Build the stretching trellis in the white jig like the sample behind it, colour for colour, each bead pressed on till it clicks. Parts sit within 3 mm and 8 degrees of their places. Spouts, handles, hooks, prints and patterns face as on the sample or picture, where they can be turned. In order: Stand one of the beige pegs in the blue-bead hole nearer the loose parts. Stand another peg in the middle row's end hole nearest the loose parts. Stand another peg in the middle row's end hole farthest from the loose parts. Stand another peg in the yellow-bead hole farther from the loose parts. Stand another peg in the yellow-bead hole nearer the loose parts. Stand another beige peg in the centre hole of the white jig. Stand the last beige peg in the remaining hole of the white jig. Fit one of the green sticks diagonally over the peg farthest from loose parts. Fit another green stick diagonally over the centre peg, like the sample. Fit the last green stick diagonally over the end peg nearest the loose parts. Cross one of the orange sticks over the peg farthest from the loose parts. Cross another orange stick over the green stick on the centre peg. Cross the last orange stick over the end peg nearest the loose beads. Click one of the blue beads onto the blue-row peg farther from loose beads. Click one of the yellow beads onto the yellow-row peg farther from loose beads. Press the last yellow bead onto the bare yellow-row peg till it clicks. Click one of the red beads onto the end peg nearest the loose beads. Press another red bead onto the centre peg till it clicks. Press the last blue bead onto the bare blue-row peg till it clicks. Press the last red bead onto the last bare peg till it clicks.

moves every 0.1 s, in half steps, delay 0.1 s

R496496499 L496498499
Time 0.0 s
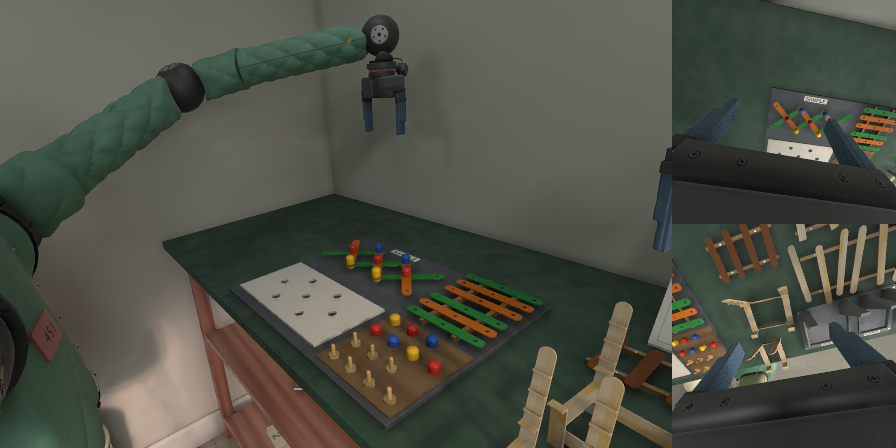C520 R584545327500600500554500416110e508479224 L530536508500600500555500416110e404498517

B498496500
B493486500
B487474500
R499498492 B481463500
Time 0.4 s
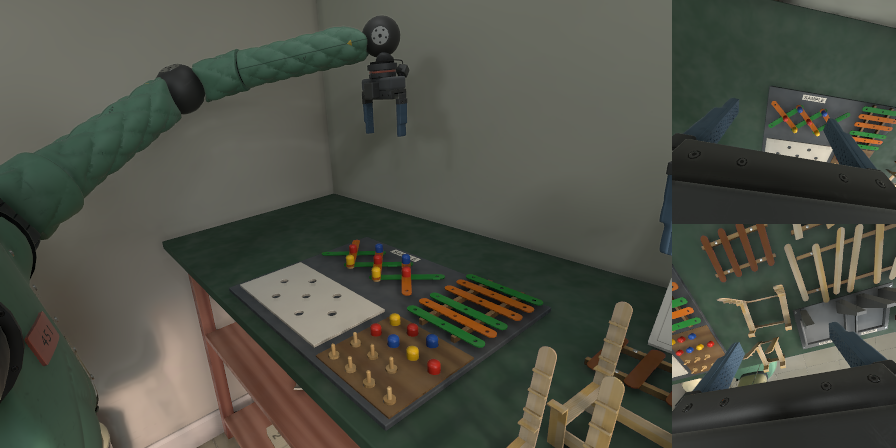C520 R584545321500600499554500416110e509479217 L530537502500600499555500416110e404498510

B477456500
B475452500
L500498502 B476453500
B479459500
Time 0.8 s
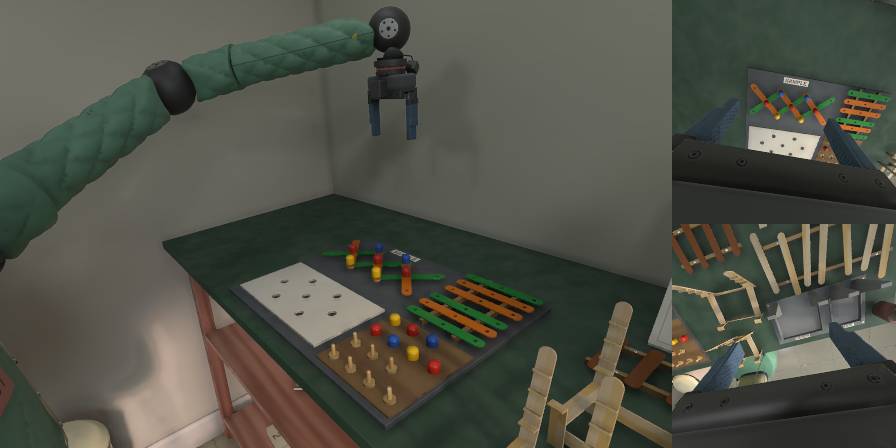C520 R587545297500600501554501416110e511479195 L533535478500600500555500416110e407498488

B484467500
B490479500
B495491499
hold
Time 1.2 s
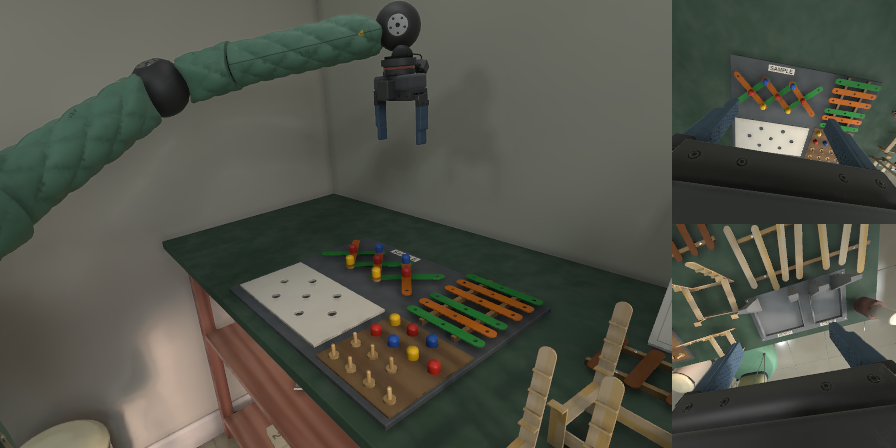C520 R588545286500600500554500416110e513478185 L534536468500600500554500416110e408499477

hold
hold
hold
hold
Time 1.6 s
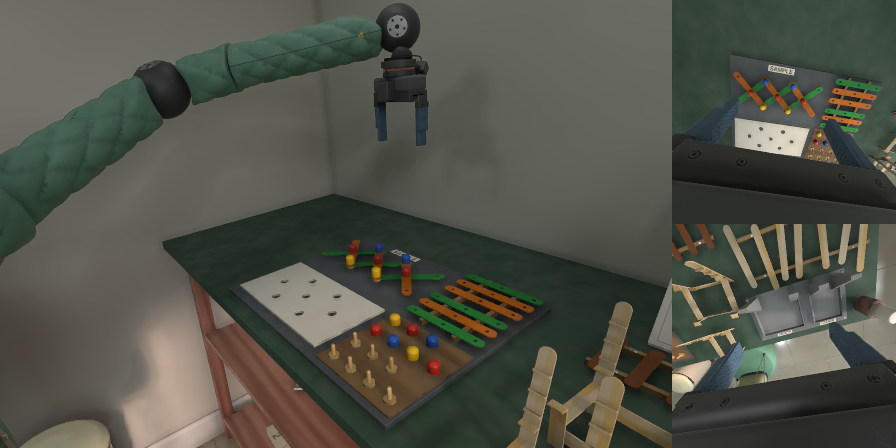C520 R588545286500600500554500416110e512479184 L534536468500600500554500416110e408498477

hold
hold
hold
hold
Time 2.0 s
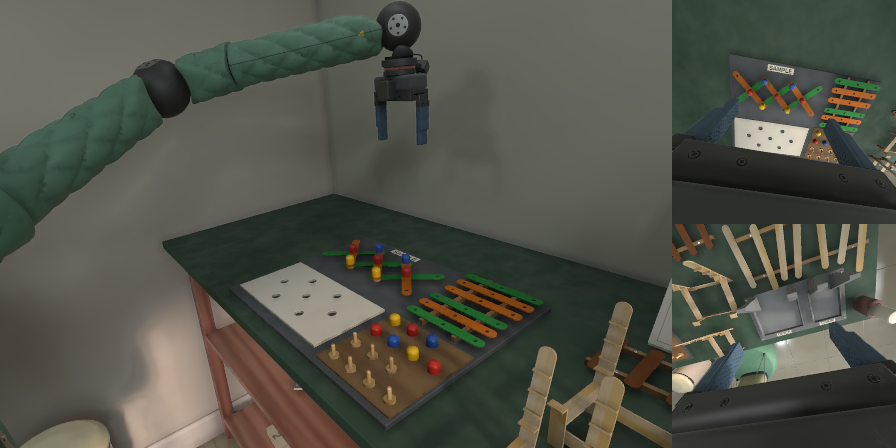C520 R588545287500600500554500416110e512478184 L534536468500600500554500416110e408498477

L492514478500500500460
L484532453500500500460
L479546435500500498460
L476552425500500498460
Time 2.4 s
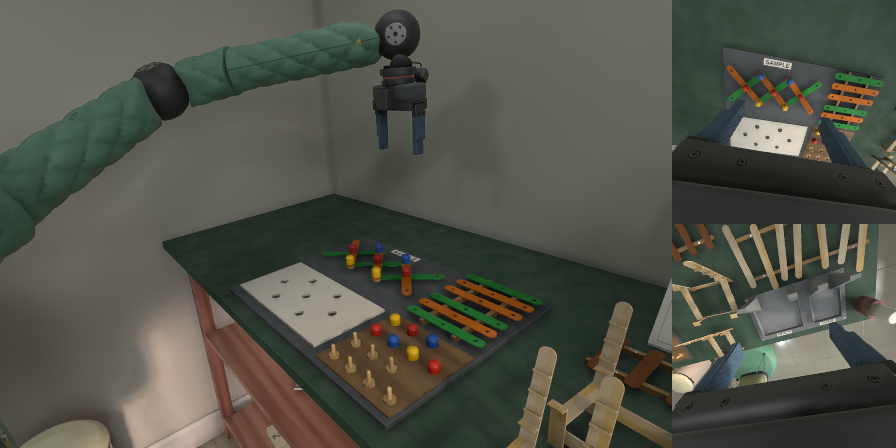C520 R588545286500600500554500416110e512479184 L532543459500600500554500416073e406500479

L475558419500500500460e510518504
L475558419498500502461e512516502
L475556419498500500500e512516502
L474554418e516518501
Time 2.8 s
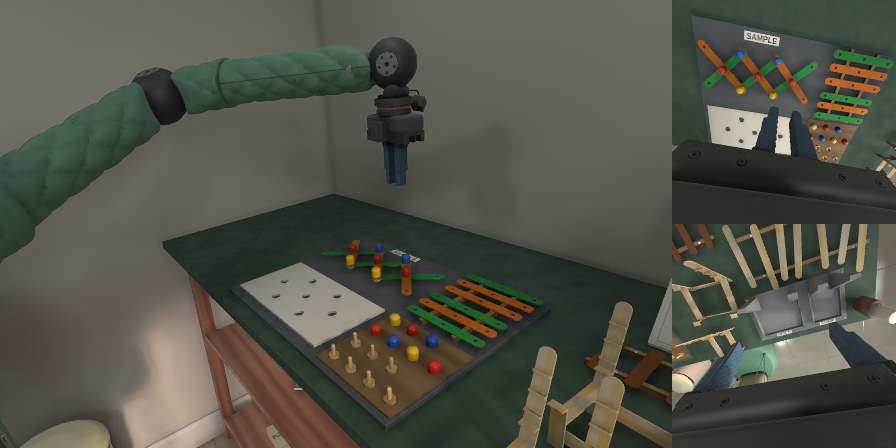C520 R588545286500600500554500416110e512478184 L526556441500600500554500416016e405503480

L474550418e521518497
L476550417e525518496
L475548419e527514495
L475544421
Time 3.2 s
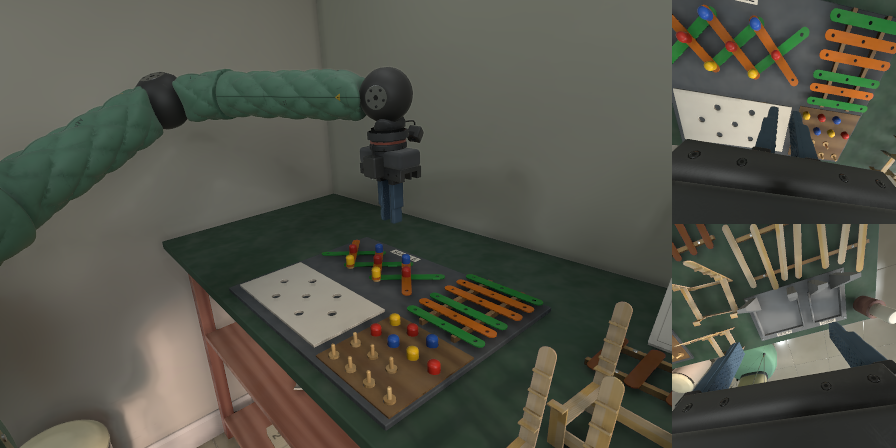C520 R588545286500600500554500416110e512478184 L521568423500600501555500416016e408505480

L479534435
L485520457
L492506478
L495500493
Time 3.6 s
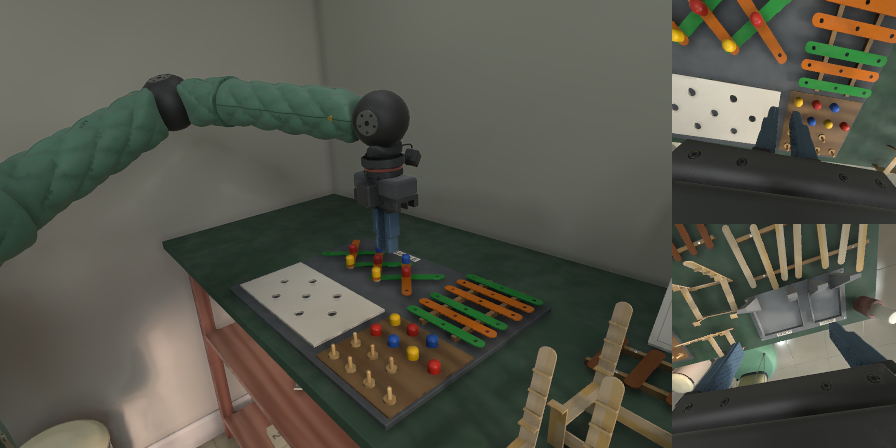C520 R588545286500600500554500416110e512478185 L518573413500600500554500416016e411506479

hold
hold
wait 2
L496494499
hold
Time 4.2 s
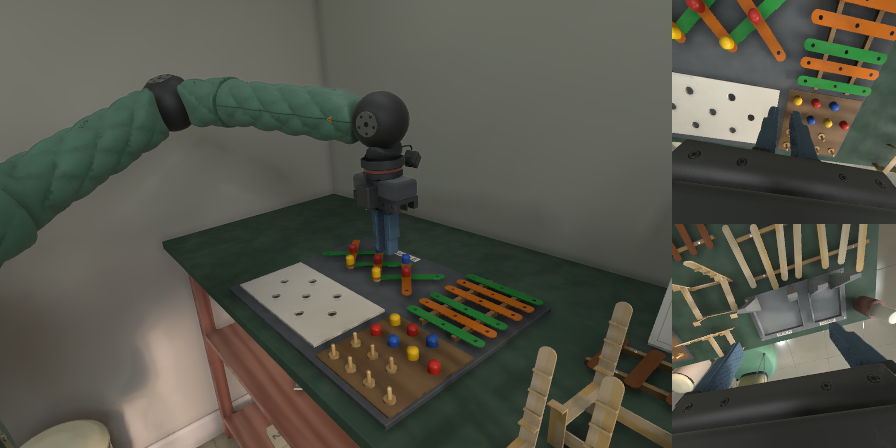C520 R588545286500600500554500416110e512478185 L518573413500600500555500416016e411506479

hold
hold
L493512485
L486528465
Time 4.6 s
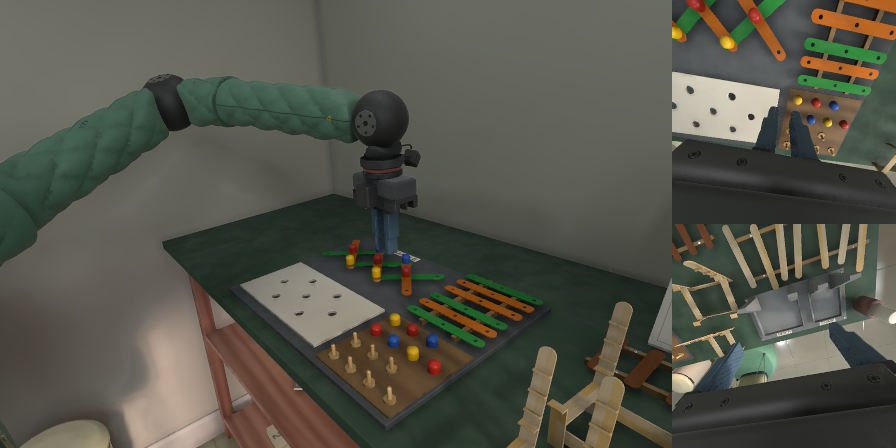C520 R588545286500600500554500416110e512478185 L518574411500600500555500416016e411506479

L481540448e530510489
L478546437
L477546433
L475546433
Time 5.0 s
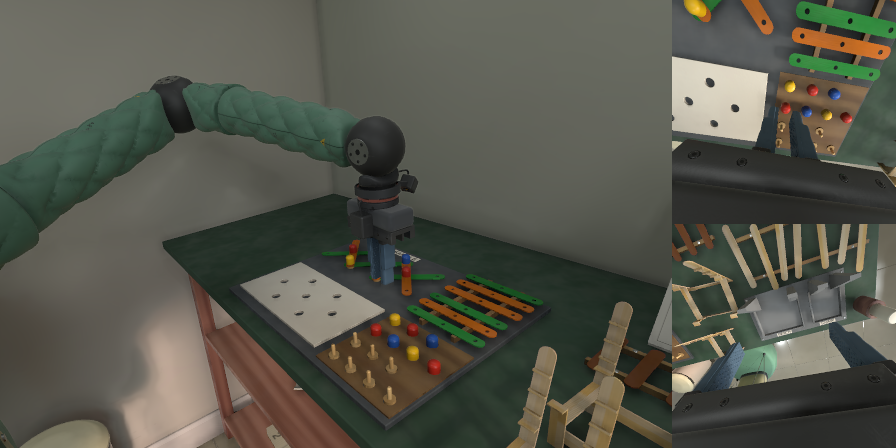C520 R588545286500600500554500416110e512478185 L514584398500600500555500416016e416508477

L475544433
L477540435e544512479
L483530448
L486518463
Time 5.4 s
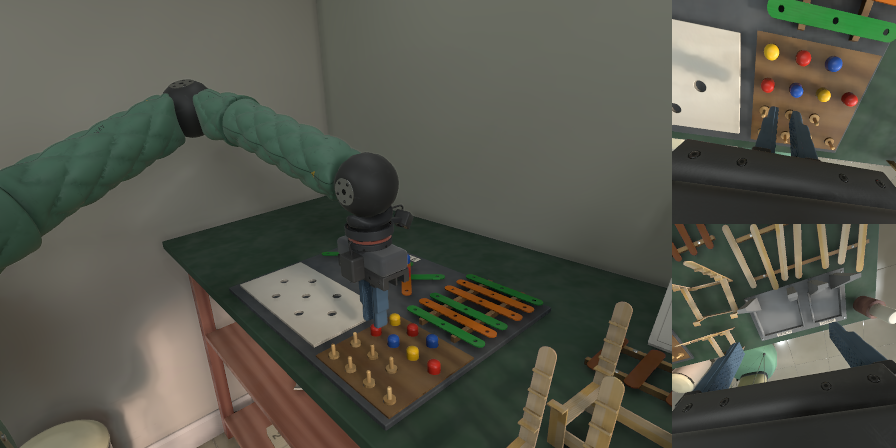C520 R588545286500600500554500416110e512478185 L509593385500600500555500416016e423509474

L491508480
hold
hold
hold
L498514500
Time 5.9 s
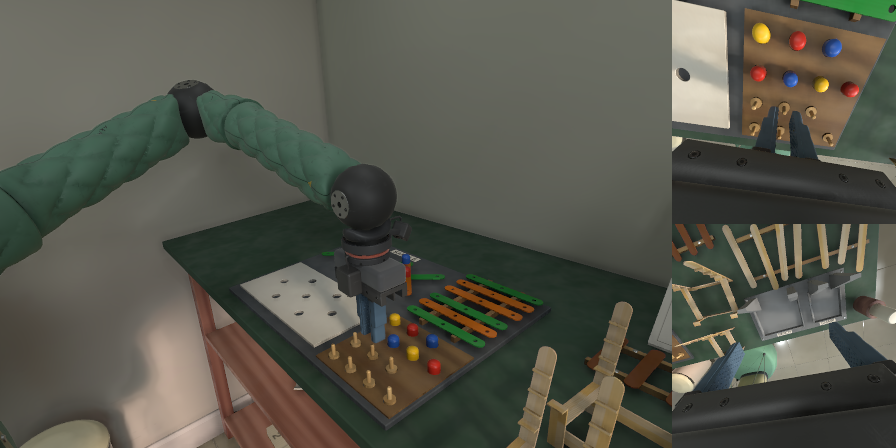C520 R588545287500600500554500416110e512478185 L508594382500600500555500416016e425510473

L498528498
L498528500500500502500
L498520502
hold
